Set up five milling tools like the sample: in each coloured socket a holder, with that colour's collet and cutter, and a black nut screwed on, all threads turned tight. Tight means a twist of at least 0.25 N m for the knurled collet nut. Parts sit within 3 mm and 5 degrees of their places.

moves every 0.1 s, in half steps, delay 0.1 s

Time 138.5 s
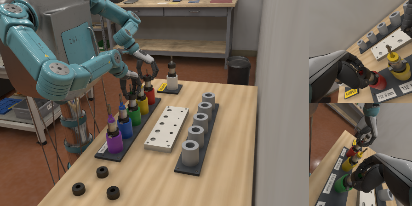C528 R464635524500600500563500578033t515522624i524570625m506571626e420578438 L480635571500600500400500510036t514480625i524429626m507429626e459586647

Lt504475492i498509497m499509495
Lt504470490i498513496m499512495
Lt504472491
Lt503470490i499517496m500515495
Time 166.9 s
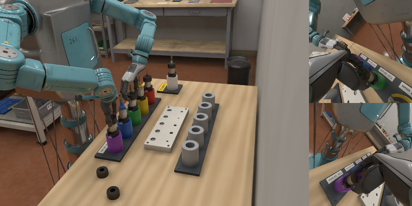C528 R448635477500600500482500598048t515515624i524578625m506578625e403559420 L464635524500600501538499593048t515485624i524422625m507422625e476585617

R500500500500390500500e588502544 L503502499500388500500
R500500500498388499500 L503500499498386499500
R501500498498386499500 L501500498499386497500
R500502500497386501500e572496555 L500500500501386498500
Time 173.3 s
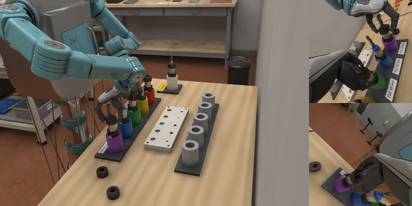C528 R448635477500600501400500498049t515515624i524578625m507578625e428559437 L464635524499600499415500552048t515485624i524422625m506422625e453609606

R500500500498418499500t500509500i499492500m500491500 L497502501501416498500t500491500i500508500m500508500
R500500500498448499500t500512500i500488500m500488500 L497502501503446499500t500488500i500511500m500512500
R500502500498474499500t500505500i500496500m500496500 L497502501503474499500t500497500i500501500m500501500
Rt501507498i500498499m500498498 Lt502489497i499502499m500502498
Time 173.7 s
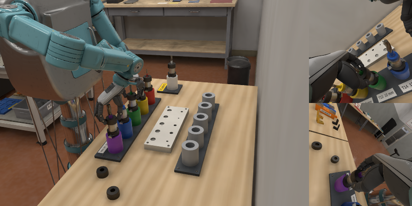C528 R448635477500600500410500456037t515520625i524571626m507571626e432557441 L464635524500600499401500510036t514480625i524429625m506429626e446612595

Rt501520495i499493498m499493496 Lt503477494i498507498m500508496
Rt502530490i498487496m499487494 Lt504471491i498513497m500513495
R500500500500506500500t502528491i498486496 L501500498500504500500
R498500499500532500500t502529491i498484496m500484495 L503500499500530500500t504471490i498516496m499515495e525492527
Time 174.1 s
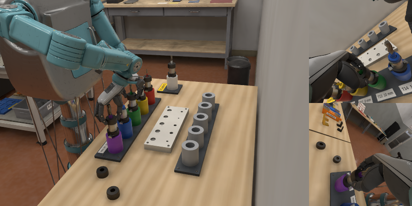C528 R448636477500600500410500456034t516523624i524572625m506572625e432557441 L464635524500600500401500510033t514477624i524428625m506429625e446612595

R498500499500562500500 L503500499500562500500
R500500500502588501500e470506469 L503500499500590500500t503471491
R500500500502604501500t503530490 L500500500500606500500
R500500500500612500500 L498500499500614500500
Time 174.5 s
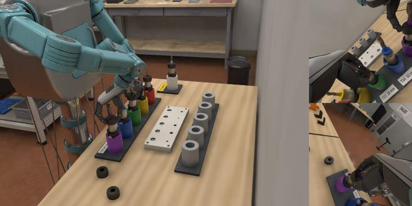C528 R448636477500600500401500514034t515522624i524571625m506571625e426558435 L464635524500600500423500564033t516477624i523428625m505430624e456607610

R500500500500612500500e435506450 L498500499500616500500e572428567
R500500500502612501500 L498500499499616502500
R500500500502612501500e416498449 L497502501501614503500
R498500499500610500500 L497502501501612503500
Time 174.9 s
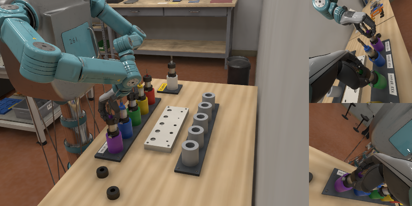C528 R448636477500600500435500576034t515522624i524571625m506571625e411559424 L464636524501600501486499599033t516477624i523428625m505430624e471591619

R497500501500608500500e414488459 L499502502499608502500
R499500502501608498500 L499502502499608502500t501470490m501513496e531466451
R500502500501608498500 L499500502501608503500
R500500500501596498500 L497500501501596503500
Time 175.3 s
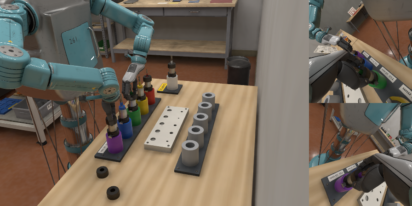C528 R448636476500600499520501598034t514522624i524571625m506571625e394557417 L464635524500600500568500573033t514477624i523428625m506429625e479582610

R500500500502580501500 L497500501500582500500
R499500502502572501500 L499500502500574500500
R498500503502572501500e455524498 L499500502500572500500
R498500503501572498500e452542503 L497500501501574498500
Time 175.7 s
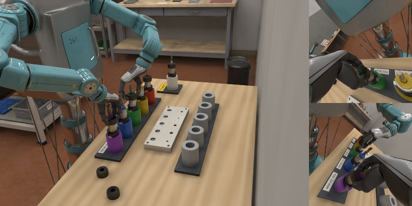C528 R448636476499600499564501577034t514522624i524570625m506571625e384557415 L464635524499600500595501532033t514477624i523428625m506429625e480580596

R499500502500574500500e457554509 L497500501501574498500
R499502502500580500500 L499500502500580500500
R500502500500592500500 L499500502500590500500
R500500500500604500500t506530490 L499502502501602498500
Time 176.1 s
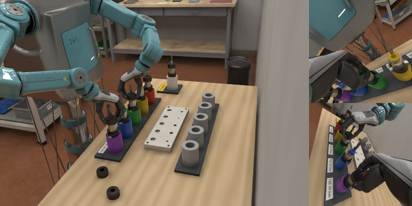C528 R448636477499600500597501523034t513523624i524570625m506571625e378568417 L464636524499600500594501467033t514477624i523429625m506429625e478576580

R500500500498610499500 L499502502501608498500e480472423
R500500500498602499500t504519495i498491498m500491497 L499500502501600498500t502482495i500509498m500508497
R500500500498576499500t500503500i500498500m500498500 L499500502501574498500t500497500i500502500m500501500
Rt499499500i500501500m500501500 Lt500501500i500499500m500499500
